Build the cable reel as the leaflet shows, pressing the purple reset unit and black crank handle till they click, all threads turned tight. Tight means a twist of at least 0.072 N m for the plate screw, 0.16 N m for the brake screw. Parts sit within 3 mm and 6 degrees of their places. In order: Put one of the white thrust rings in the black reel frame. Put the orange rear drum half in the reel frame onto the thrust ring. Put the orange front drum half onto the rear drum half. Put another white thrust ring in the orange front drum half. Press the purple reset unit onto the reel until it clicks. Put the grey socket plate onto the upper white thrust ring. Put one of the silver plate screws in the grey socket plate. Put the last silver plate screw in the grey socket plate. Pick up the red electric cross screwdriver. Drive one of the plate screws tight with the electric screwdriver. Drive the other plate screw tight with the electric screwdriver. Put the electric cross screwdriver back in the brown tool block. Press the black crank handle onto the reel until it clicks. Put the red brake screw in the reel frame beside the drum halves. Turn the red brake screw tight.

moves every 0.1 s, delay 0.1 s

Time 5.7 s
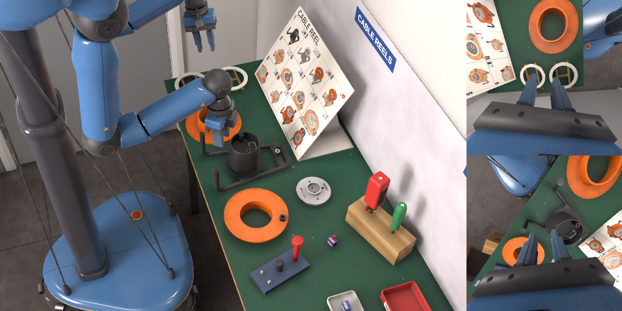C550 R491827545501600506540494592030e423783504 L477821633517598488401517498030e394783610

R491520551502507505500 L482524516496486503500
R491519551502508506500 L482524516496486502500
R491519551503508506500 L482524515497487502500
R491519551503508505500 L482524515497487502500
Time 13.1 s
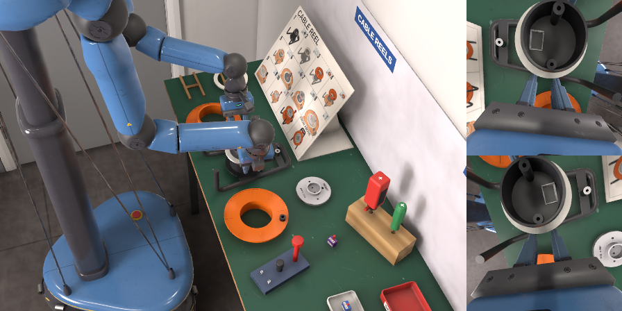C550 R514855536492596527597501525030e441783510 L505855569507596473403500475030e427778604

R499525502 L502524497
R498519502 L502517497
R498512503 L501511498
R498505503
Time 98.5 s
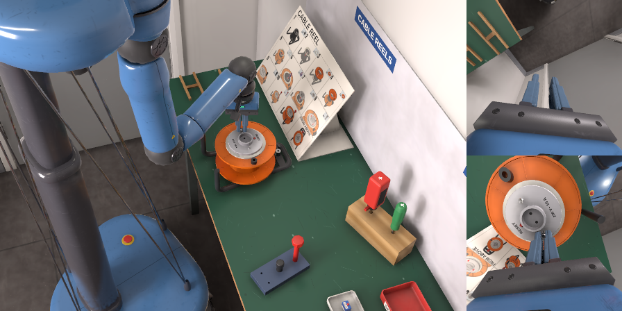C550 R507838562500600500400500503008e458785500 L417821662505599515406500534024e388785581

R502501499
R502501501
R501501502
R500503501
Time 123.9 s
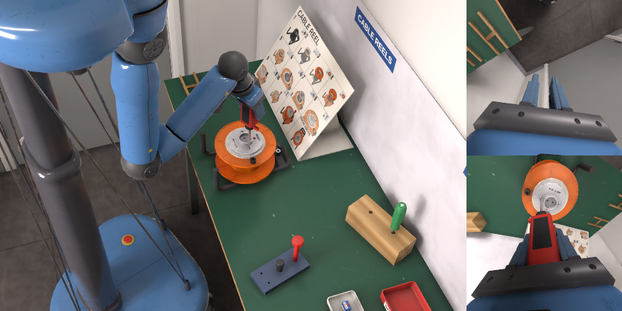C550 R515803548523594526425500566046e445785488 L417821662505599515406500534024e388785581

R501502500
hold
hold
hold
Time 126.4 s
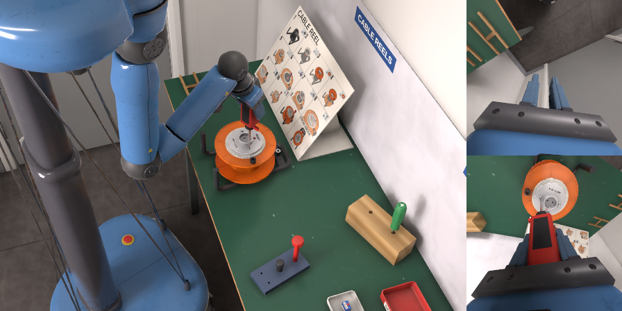C550 R515803548524594526425500566046e445785488 L417821662505599515406500534024e388785581

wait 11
R501500500
R501495499
R501488499
R500482499
R498483500
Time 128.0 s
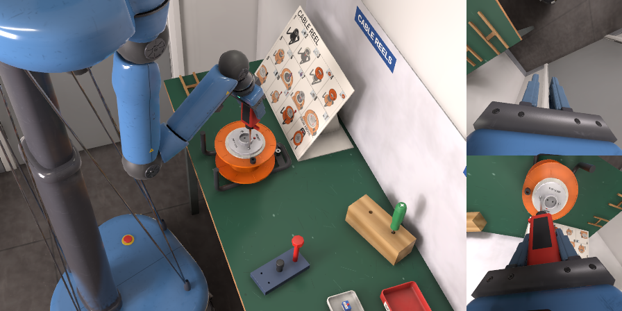C550 R515800547524593526425500566046e447785489 L417821662505599515406500534024e388785581

R499486500
R500496500
R500506500
R500508500
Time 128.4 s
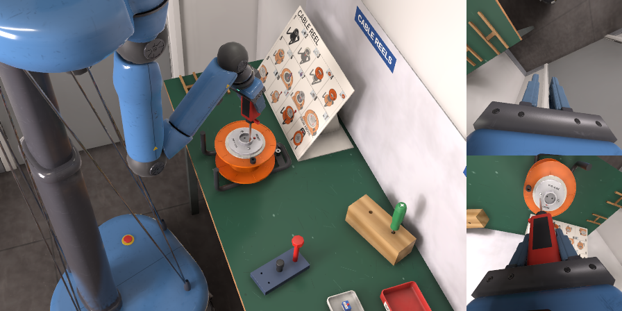C550 R515797547524593526425501566046e448785490 L417821662505599515406500534024e388785581

R500504499
hold
R499499500
hold
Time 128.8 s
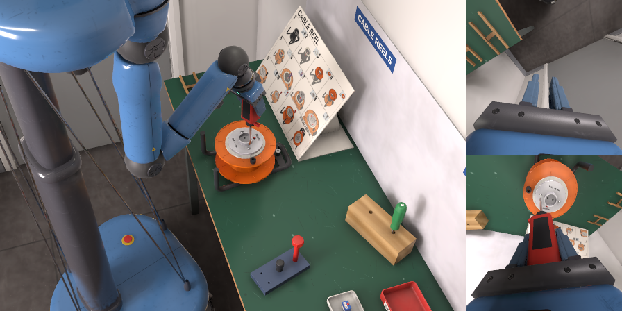C550 R515799547524593526425501566046e447785489 L417821662505599515406500534024e388785581

hold
hold
R500503499
R499506499501500500500
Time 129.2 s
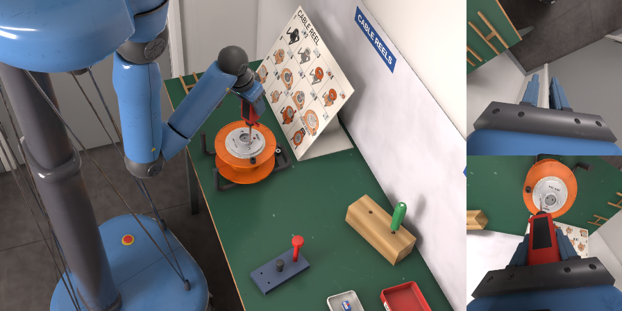C550 R515799547524593526425501566046e447785489 L417821662505599515406500534024e388785581

R499506499
R499505499
R500505500
R500505501
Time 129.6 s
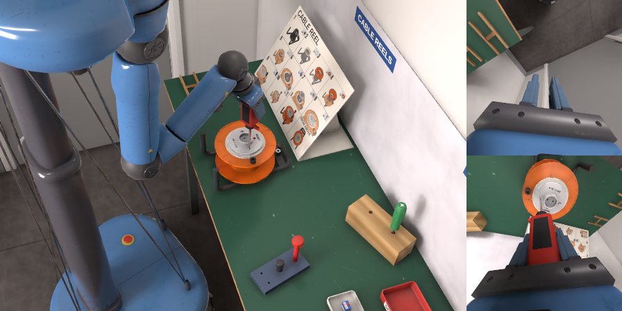C550 R515802547524593527425500566046e445785488 L417821662505599515406500534024e388785581

hold
R501501500
hold
R501502500
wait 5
R501503500
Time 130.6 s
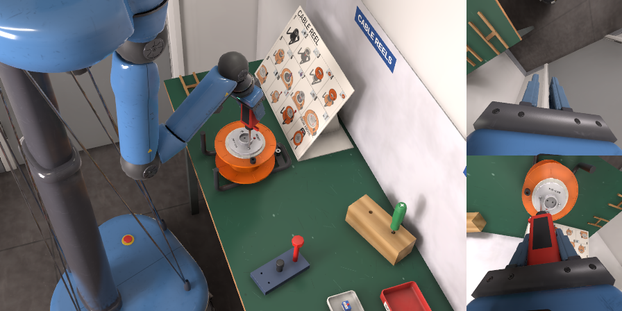C550 R515803547523593527425500566046e445785488 L417821662505599515406500534024e388785581

hold
hold
hold
R501503500500503500500
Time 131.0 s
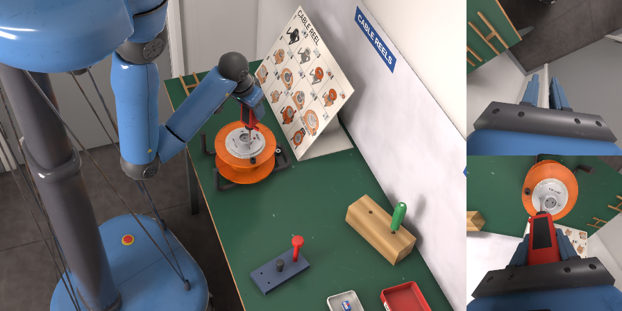C550 R515803547523593527424500565046e445785488 L417821662505599515406500534024e388785581

R501504500
hold
hold
hold
hold
R501505500
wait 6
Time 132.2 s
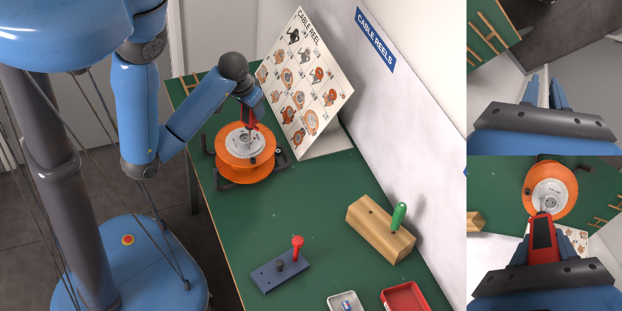C550 R514803547524593527425500566046e445785488 L417821662505599515406500534024e388785581

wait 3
R501499500
R501493499
R503484498500503500500
R507478495500505499500
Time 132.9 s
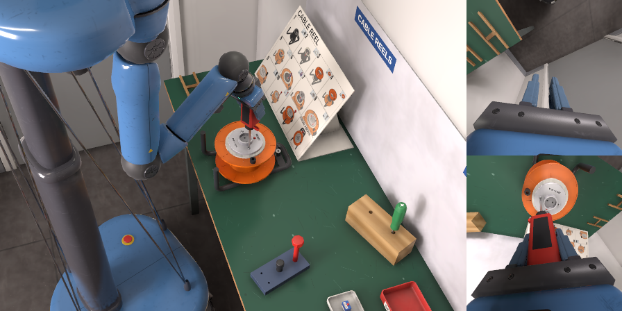C550 R516800547524593527426500567046e446785489 L417821662505599514406500534024e388786581

R520488486500512499500
R536500478500521500500
R545506473500526500500
R549507471500528500500
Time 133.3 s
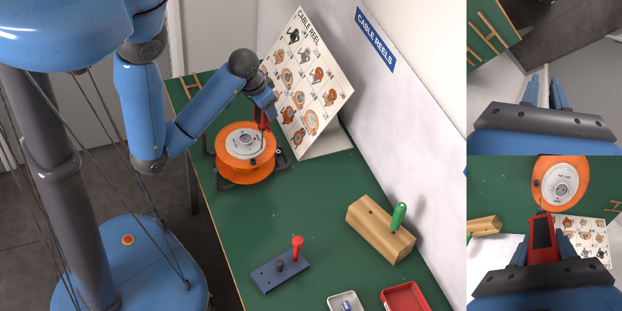C550 R529799539530593519447500585046e452785494 L417820662505599515406500534024e388785581

R549507471500529500500
R548506471500529499500
R547506471499528499500
R547505470499528499500
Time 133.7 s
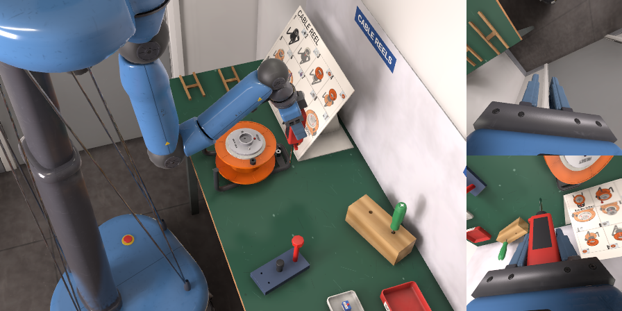C550 R550802526536593505487500599046e463785498 L417821662505599515406500534024e388785581

R547505470500528499500
R547506471500528499500
R547506471500528500500
R546506471500528500500
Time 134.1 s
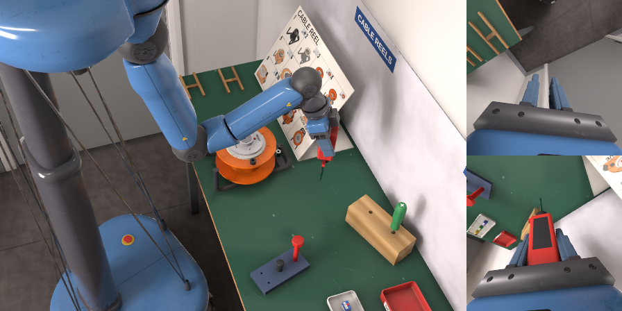C550 R571805513535593490529500596046e479782501 L417821662505599515406500534024e388785581

R546506471499528499500
R545506471499528499500
R543505473500527499500
R539504476500525499500
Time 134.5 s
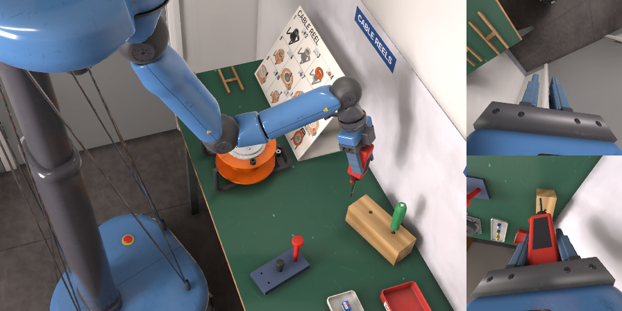C550 R591809501528593476566500575046e498774502 L417821662505599515406500534024e388785581

R527506483500517499500
R515507491500509500500
R506505496500504500500
R502501499500502499500
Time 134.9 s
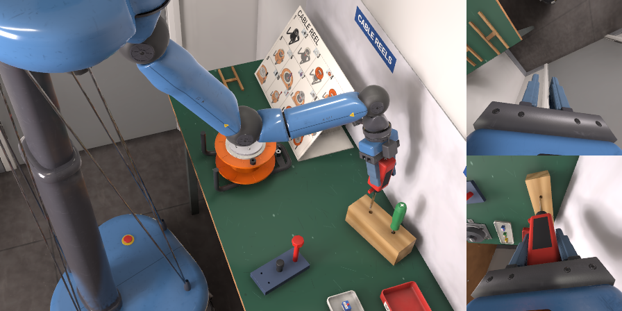C550 R599812495523593471578500563046e507768502 L417821662505599515406500534024e388785581

R500500500
hold
hold
hold
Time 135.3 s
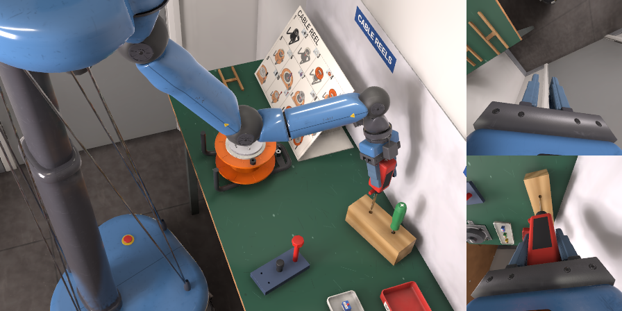C550 R599812495523593471578499562046e507768502 L417821662505599515406500534024e388785581

hold
hold
R499502500500500501500
R499506500
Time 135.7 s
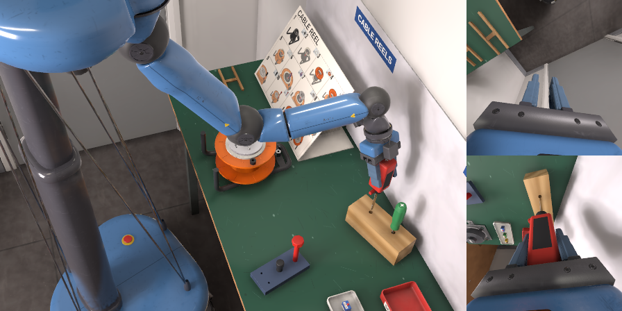C550 R599813495523593471578500562046e507768502 L417821662505599515406500534024e388785581

R500508500
R500507500
hold
hold
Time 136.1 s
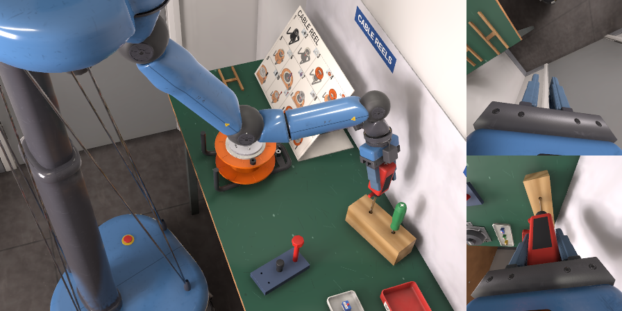C550 R600816495523593471578500562046e507768502 L417821662505599515406500534024e388785581

hold
hold
R499505500
R499512500
R499516500
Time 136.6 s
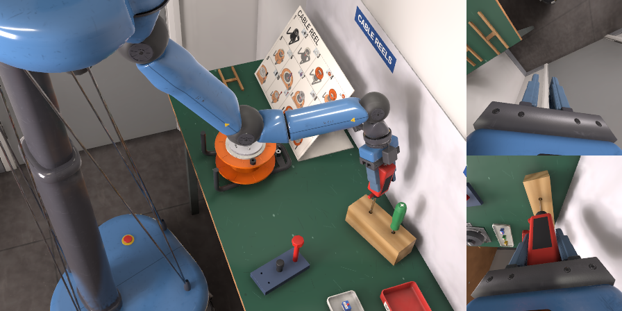C550 R599819495523593471578500562046e507768502 L417821662505599515406500534024e388785581

R500517500
R500518500
R499519500
R499515500
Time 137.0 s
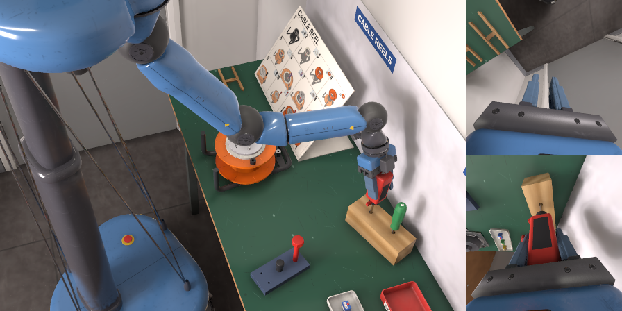C550 R600828495522593471578500562046e507768502 L417821662505599515406500534024e388785581

R499509500
R499503500
R499500500
hold
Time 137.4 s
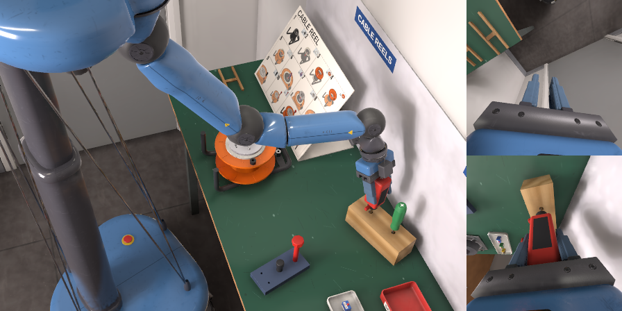C550 R599831495523593471578500562046e507768502 L417821662505599515406500534024e388785581

hold
R500499500499500500516
hold
hold
hold
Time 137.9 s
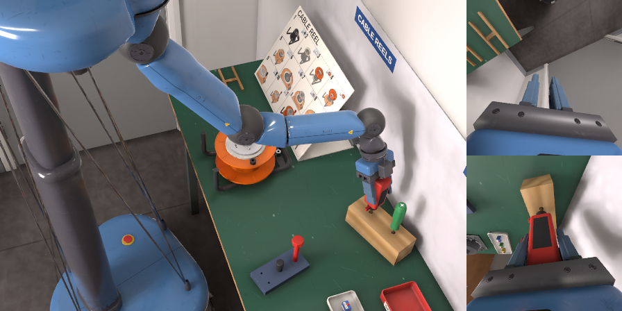C550 R600831495523593470578501562062e507768502 L417821662505599515406500534024e388785581

hold
hold
R499499501
R497489504
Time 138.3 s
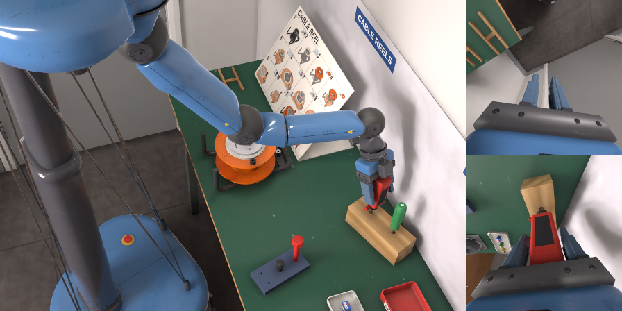C550 R599830495523593470578501562062e507768502 L417821662505599515406500534024e388785581

R494477507
R492467510
R491462509500501500500
R498460499501506501500
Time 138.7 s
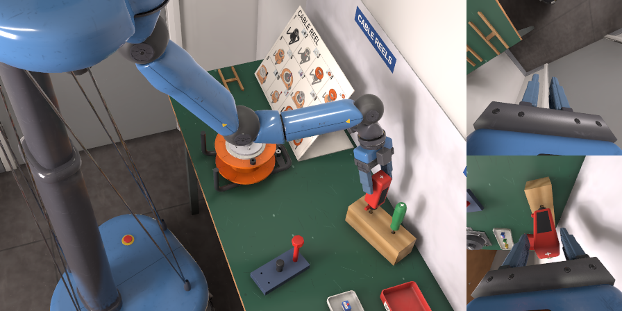C550 R596817499523593470579500562062e504770503 L417821662505599515406500534024e388785581

R505463486503511502500
R496473473505517502500
R480484465505521503500
R466493464505521502500
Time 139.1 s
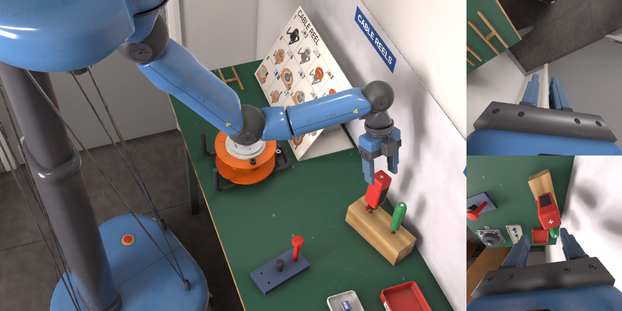C550 R593805489513595472591500541062e508768499 L417821662505599514406500534024e388785581

R457498467505520501500
R453502469505520501500
R454506471506520501500
R456513472506521501500
